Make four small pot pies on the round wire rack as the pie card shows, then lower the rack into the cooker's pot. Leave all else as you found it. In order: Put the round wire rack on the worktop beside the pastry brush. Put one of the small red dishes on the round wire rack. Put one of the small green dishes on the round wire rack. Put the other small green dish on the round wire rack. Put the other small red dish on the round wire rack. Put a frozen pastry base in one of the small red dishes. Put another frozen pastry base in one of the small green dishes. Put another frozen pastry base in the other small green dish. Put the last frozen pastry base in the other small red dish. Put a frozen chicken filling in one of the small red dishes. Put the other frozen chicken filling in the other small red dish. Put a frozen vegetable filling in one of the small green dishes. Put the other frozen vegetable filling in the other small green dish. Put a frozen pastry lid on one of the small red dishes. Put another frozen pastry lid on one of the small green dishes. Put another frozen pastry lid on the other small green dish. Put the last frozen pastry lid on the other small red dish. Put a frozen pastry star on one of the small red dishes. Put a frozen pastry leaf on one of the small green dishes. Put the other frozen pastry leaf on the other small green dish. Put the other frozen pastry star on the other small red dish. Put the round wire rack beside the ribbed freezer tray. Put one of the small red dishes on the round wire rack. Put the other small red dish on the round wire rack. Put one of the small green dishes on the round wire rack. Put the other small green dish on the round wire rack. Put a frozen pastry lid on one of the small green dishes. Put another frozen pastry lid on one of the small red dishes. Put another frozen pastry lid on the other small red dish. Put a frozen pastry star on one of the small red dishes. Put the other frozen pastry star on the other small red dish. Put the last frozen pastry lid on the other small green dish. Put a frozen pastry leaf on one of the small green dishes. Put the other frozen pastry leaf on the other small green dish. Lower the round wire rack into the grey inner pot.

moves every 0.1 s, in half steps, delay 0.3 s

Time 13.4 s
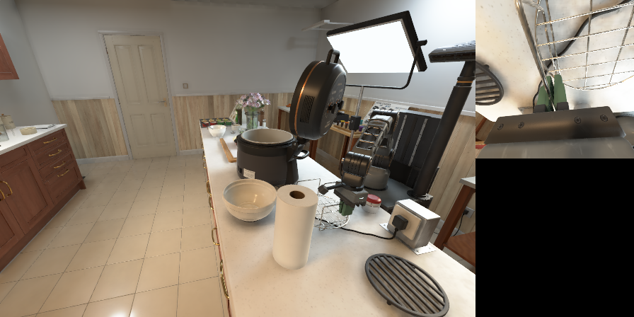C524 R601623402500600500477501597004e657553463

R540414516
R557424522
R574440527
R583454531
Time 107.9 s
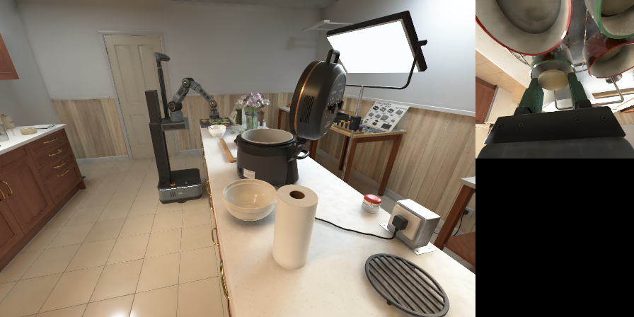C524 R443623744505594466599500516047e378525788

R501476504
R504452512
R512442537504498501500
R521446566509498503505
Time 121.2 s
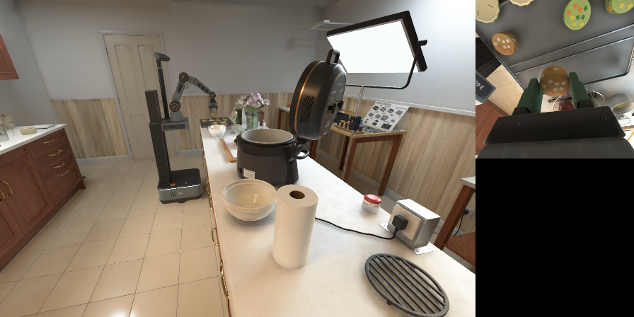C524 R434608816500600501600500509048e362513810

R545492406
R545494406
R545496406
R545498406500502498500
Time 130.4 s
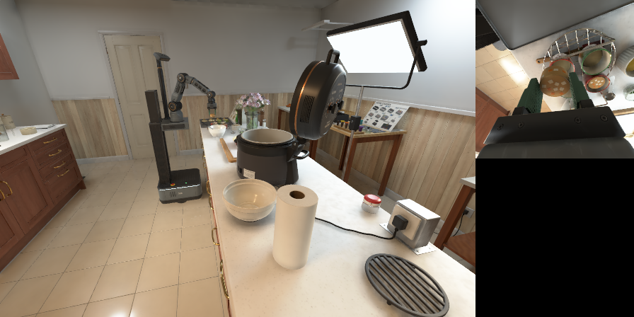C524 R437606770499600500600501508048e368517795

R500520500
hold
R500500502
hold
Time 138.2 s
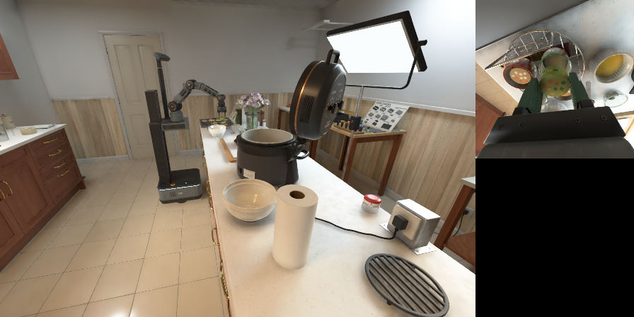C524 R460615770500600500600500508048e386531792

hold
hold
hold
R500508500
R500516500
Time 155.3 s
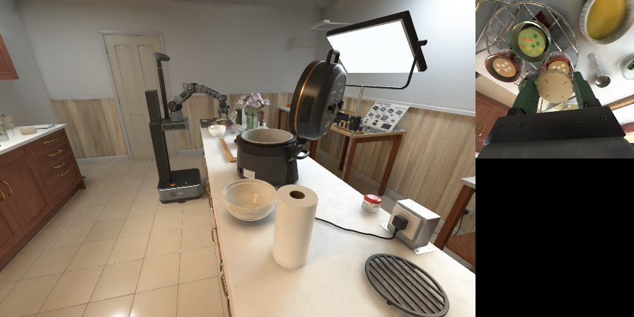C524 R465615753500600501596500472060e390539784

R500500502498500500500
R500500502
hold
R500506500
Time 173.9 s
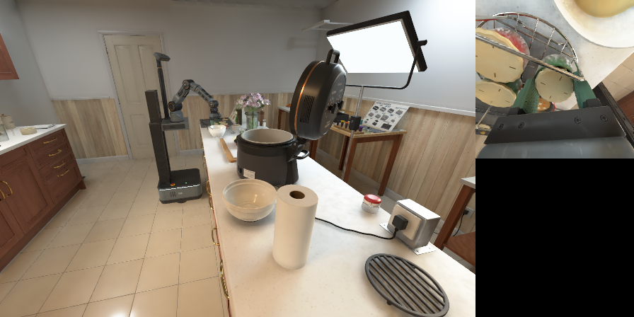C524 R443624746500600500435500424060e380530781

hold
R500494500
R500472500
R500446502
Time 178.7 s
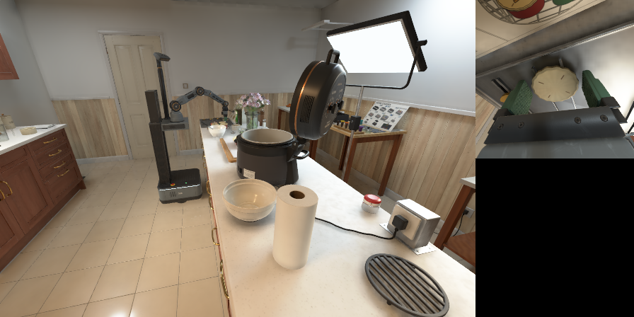C524 R462640867500600499509500400087e394549837

hold
hold
R500490498
R499470496
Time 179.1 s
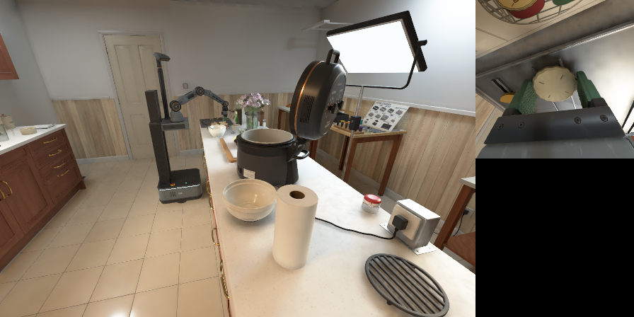C524 R462640867500600500509500400066e394549837

R497452480502504500500
R491444455500512500500
R482448428500518500500
R479456410500522500500
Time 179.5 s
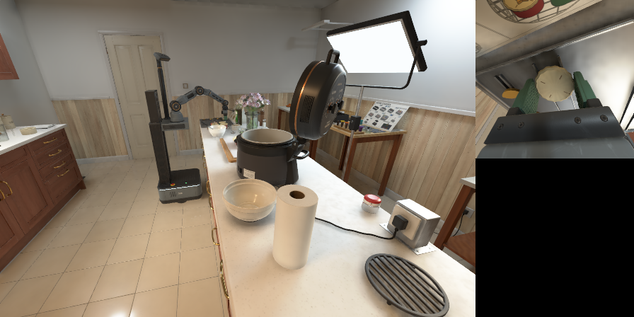C524 R462634866500600500508500400061e393545835

R476464401500526500500
R477470398500526500500
R477470398500526500500
R477472398498526500500
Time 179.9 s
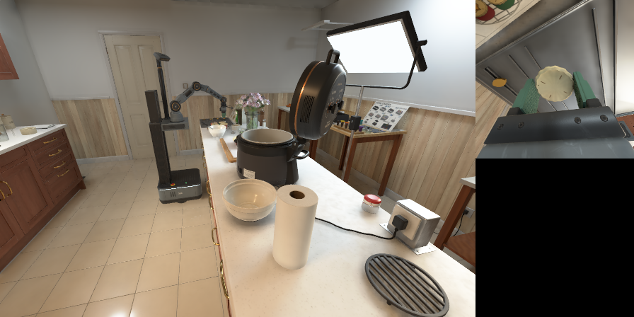C524 R458625848500600500492500400060e387533826

R475472399498526502500
R475472399500526502500
R477470398500526500500
R477470396498526500500
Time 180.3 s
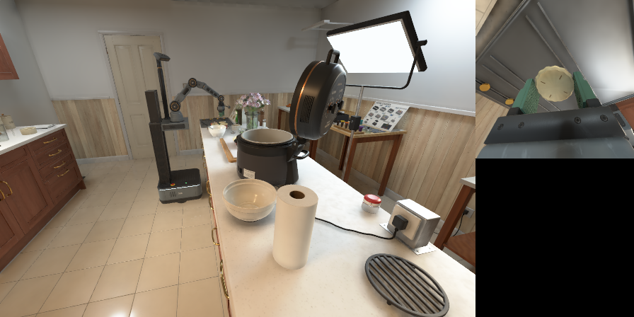C524 R453619827500600500474500404060e381525816

R475472399498526500500
R475472399500526500500
R477472398500526500500
R477472398498526502500
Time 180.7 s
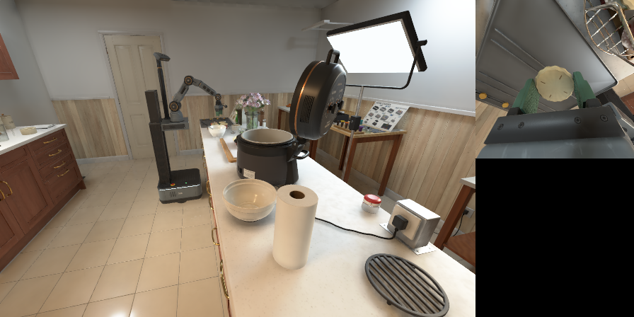C524 R448612805501600500456500410060e374519807

R477474398498526502500
R475480397500526500500
R479500406500522500500
R484530424498518500500
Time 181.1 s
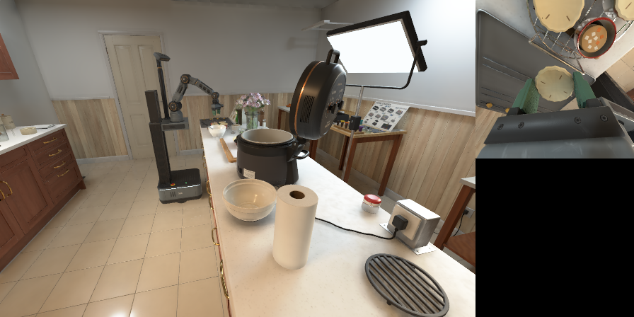C524 R442607784500600500439500421060e369517800

R490552451498512500500
R496556478
R499542494500502500500
R500522500
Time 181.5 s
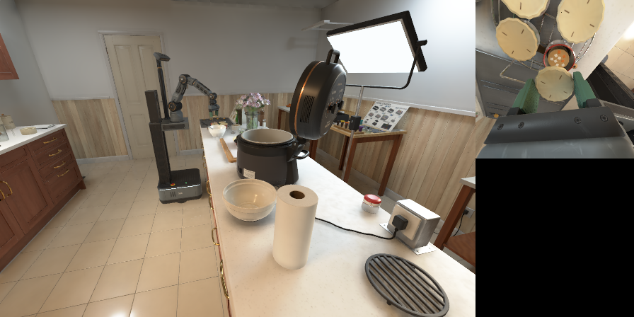C524 R439611768500600500429500430060e370518793

hold
hold
R502510500
R504522497
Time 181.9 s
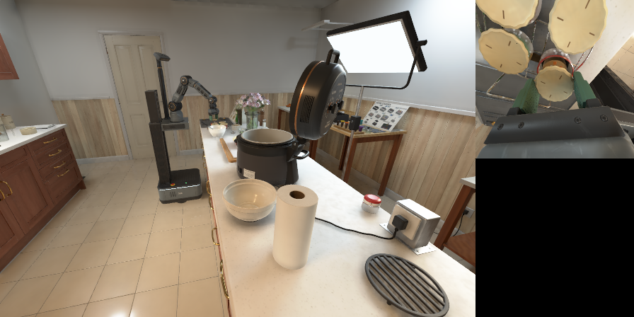C524 R438617767500600500428500430060e372520792

R501530496
R501528496
R500522498
R500514500498500500517
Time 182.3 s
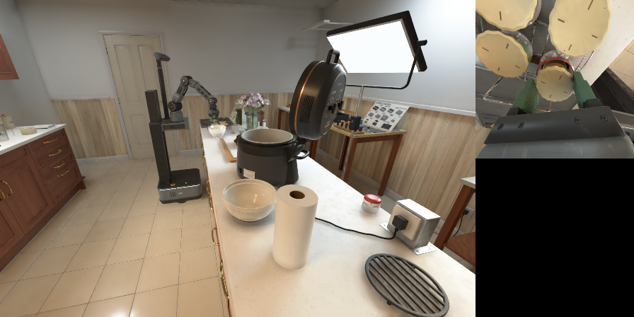C524 R439621766500600500428500430060e374521791

R500508500
hold
hold
hold
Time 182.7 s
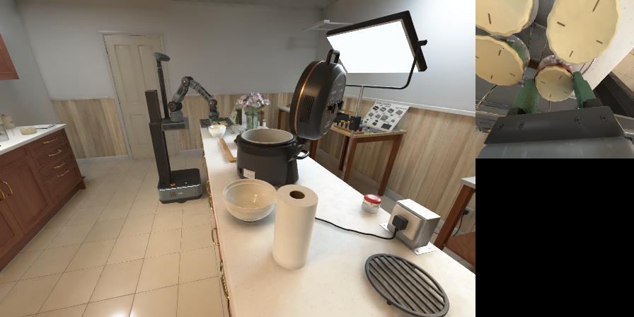C524 R439624766500600499428499430062e376523791

hold
R500496500
R500476500
R500450502500500500469
R497426509
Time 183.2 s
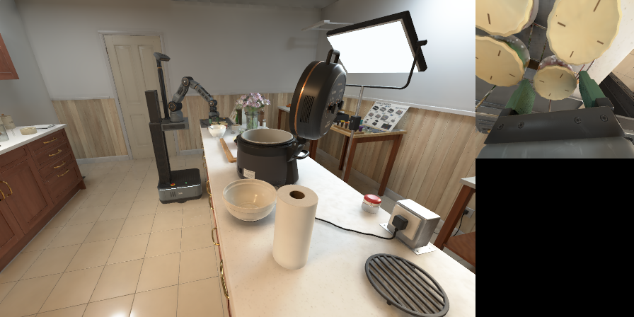C524 R439624766500600499428499430077e376523791

R495418521500502500500
R488440553500508500500
R483472582502512500500
R479500599502514500500
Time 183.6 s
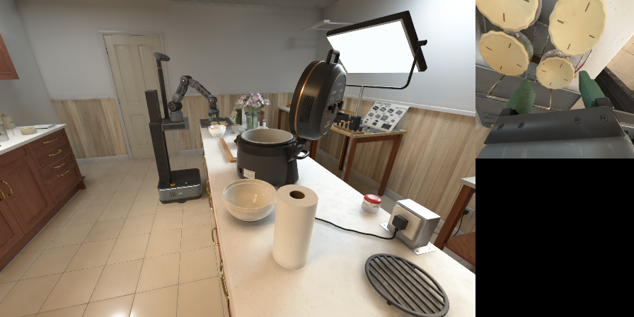C524 R439613767500600499428500430069e369518794

R478514601500514500500
R478522601500514502500
R480524601500514500500
R480524601502514500500
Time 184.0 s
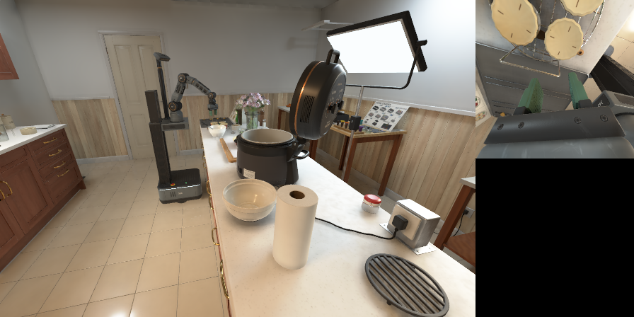C524 R435608784500600500422500437046e363514802

R478524601502512500500
R478524601502514500500
R480524601500514500500
R480524601500514502500
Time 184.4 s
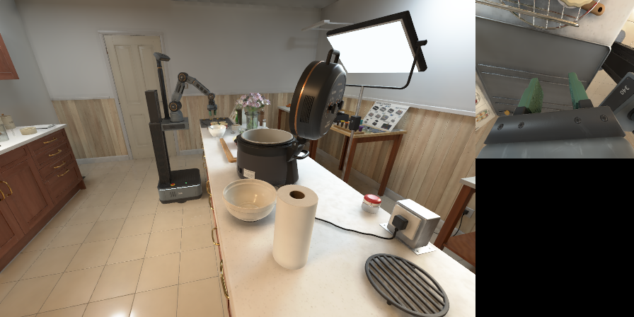C524 R431612806500600499416500445046e362513808

R480524601502514502500
R478524601502514500500
R478524601502514500500
R480526601502512500500
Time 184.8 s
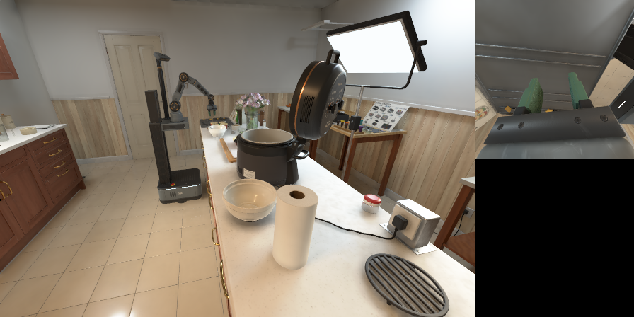C524 R426617827500600499411499454046e363513815

R480526602500512500500
R480524601500514500500
R480522601502514500500
R481522598502514500500
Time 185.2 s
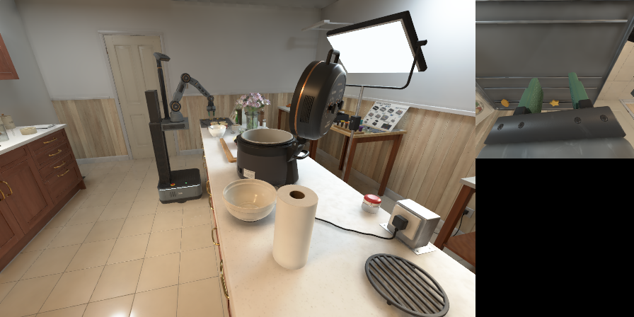C524 R422623848500600499407500463046e365516824

R482522592502512500500
R484520578502510500500
R487516559502508500500
R495508531
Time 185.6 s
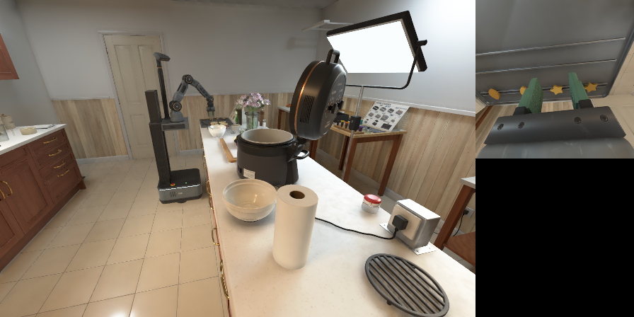C524 R418627869500600499404500472046e367520835

R500502510
hold
R500500500
R500502500
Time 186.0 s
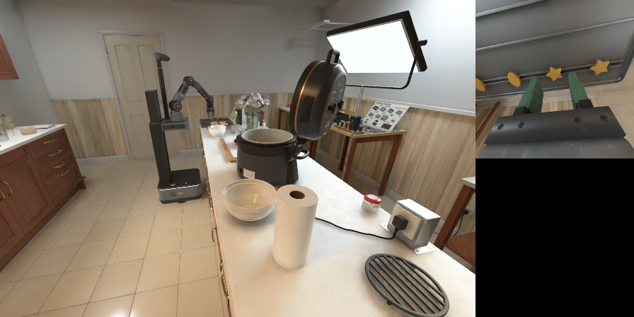C524 R416630879500600500403500477046e367523839

R502514500
R504528497500502500500
R504534499
R502530500
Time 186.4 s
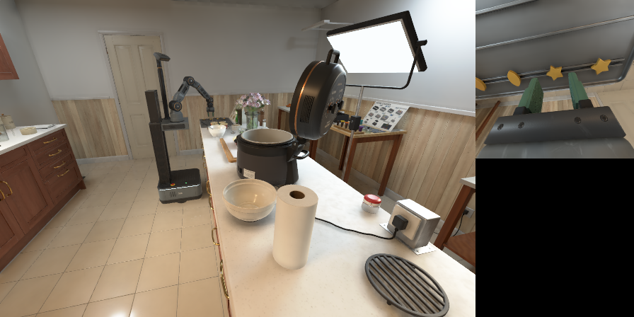C524 R416631879500600500403500477046e368523839

R500522500
R500516498
R500510500
R500508500
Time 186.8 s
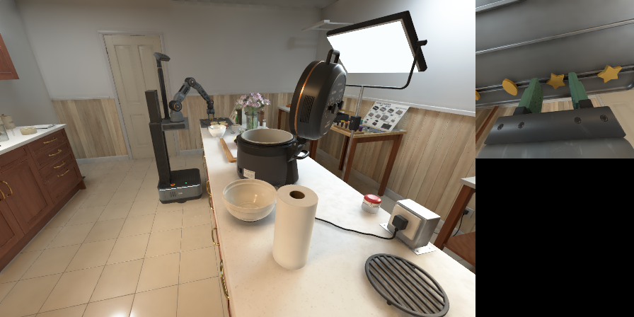C524 R416637879500600500403500477046e370526841

hold
hold
R500500500500500502478
hold
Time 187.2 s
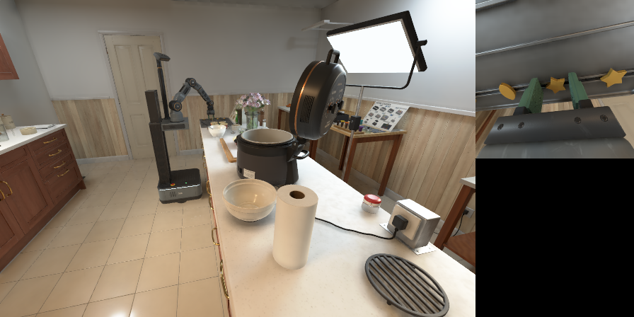C524 R416639879500600500403500477046e371527842

R500500498500500500500
hold
hold
R500500500
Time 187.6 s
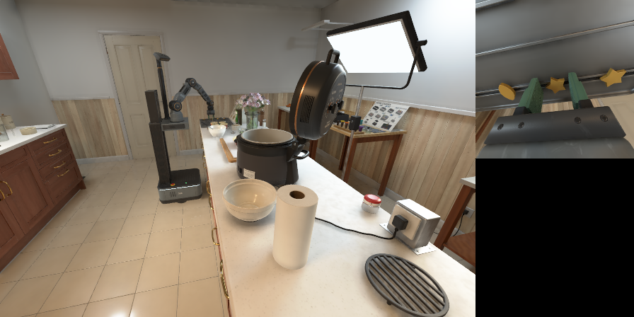C524 R416639879500600500403500477038e371527842

R502498500
R503484493
R507466481
R519460452
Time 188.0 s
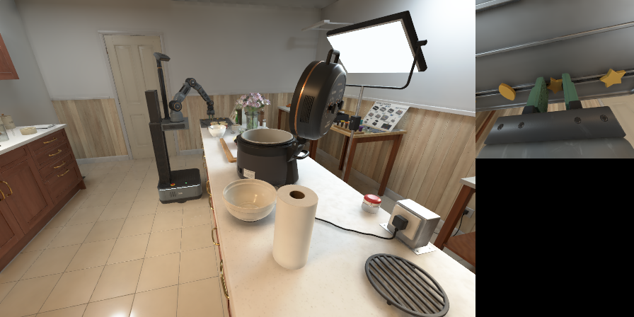C524 R416639879500600500403500477027e371527842

R529464426
R536468411
R537468405
R539470401
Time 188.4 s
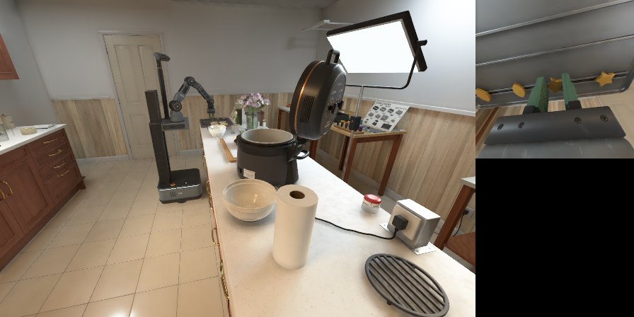C524 R420632870500600500403500477026e369522835

R539470401
R541470400
R541472400
R541472400498498498500
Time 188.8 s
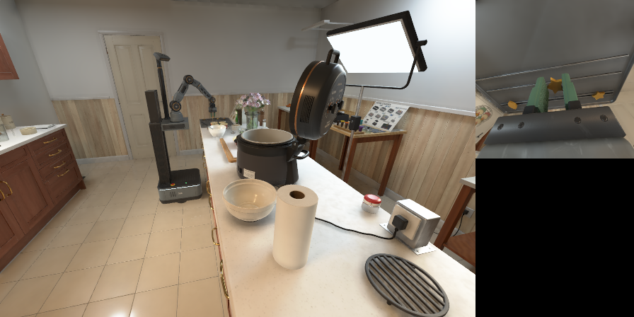C524 R428625849500600501403500477026e369518824

R539472401
R539472401
R541472402
R541472400
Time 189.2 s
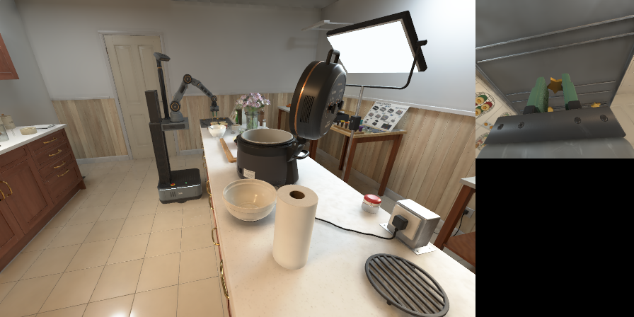C524 R436619828500600500403500477026e369517816

R541474400
R539476401
R541476400
R541478400500498500500
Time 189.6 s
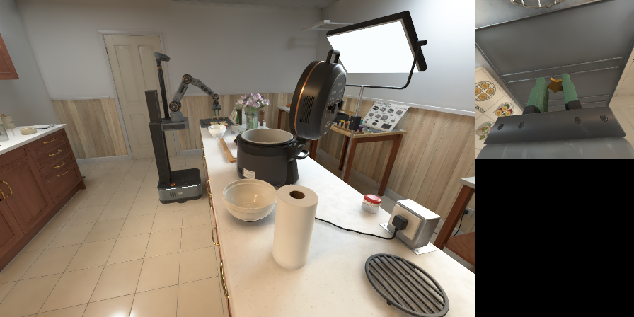C524 R444613807500600500403500477026e372518808

R541480400
R538484399
R540488398498500500500
R540494398
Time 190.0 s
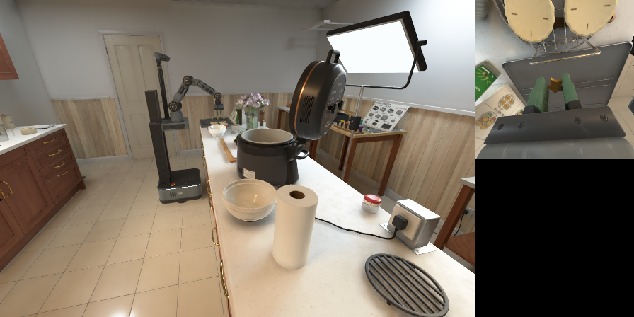C524 R452608786500600501403500476026e377522800

R541502400
R538516407
R531532418
R522544446
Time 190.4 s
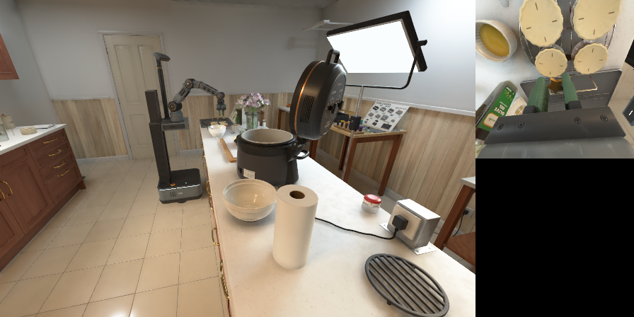C524 R461607764500600500403500476026e384530790

R512546474
R505532491
hold
hold
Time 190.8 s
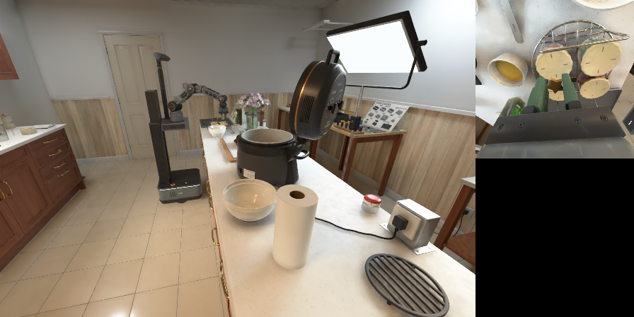C524 R465615752500600500403500476026e391540783

hold
hold
hold
R502508500
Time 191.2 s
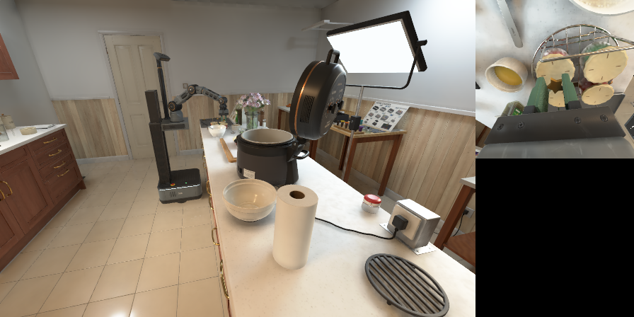C524 R465617751500600500403500476026e391541783

R502516498
R502524498
R500526498
R500522498
R500516500500498500514
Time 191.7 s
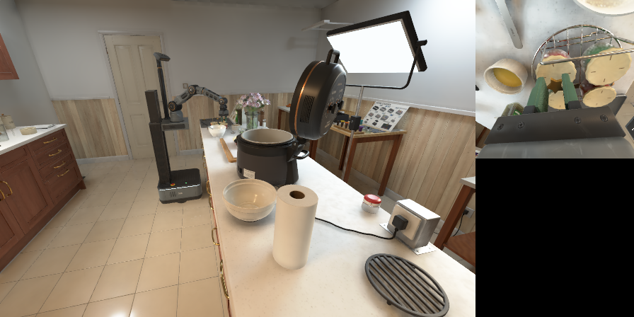C524 R466620751500600500403500476026e392542783

hold
R500502500
hold
hold
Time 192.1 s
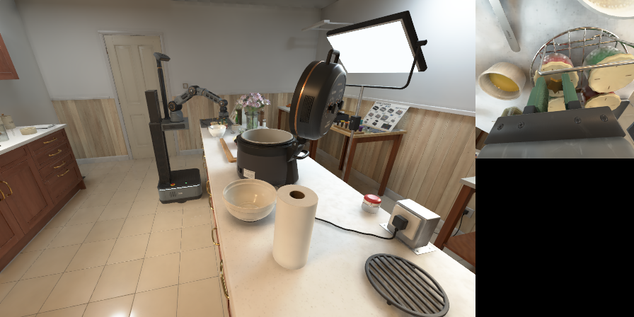C524 R466623751500600500403500475027e392544782

hold
R500494502
R500474502
R497452509500500500496
R493438532
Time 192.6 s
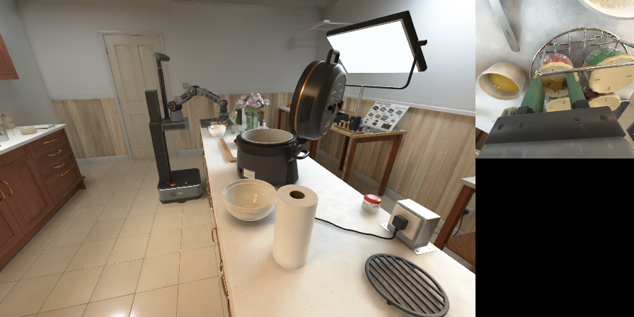C524 R466623751500600500403500475040e392544782

R485438559
R481452584
R479472597
R478490603
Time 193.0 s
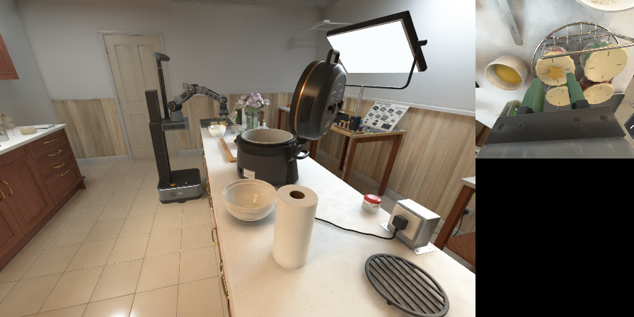C524 R465613755500600500403500475036e388536786

R476498603
R476506605
R476510603502502500500
R478514603
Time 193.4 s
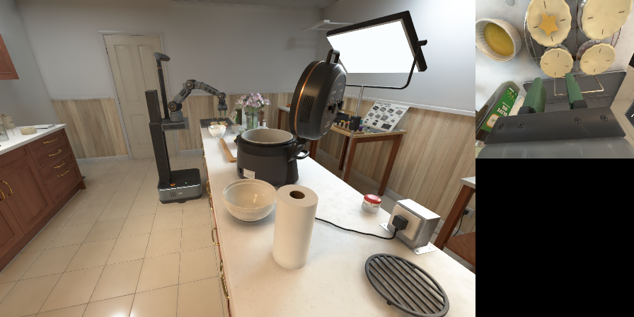C524 R460608776500600499403500475036e383527796

R476516603
R476520603
R478522603
R478522603
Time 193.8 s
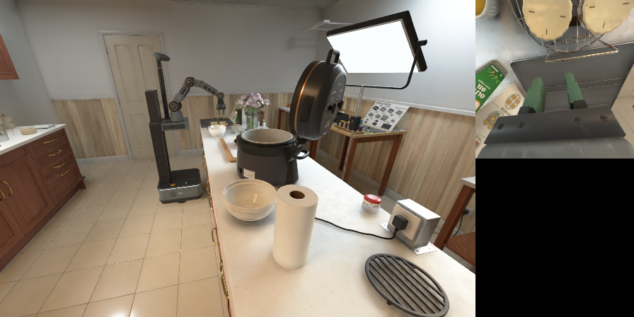C524 R456610798500600500403500476036e379523805

R478522603
R478522601
R476524601
R476524601
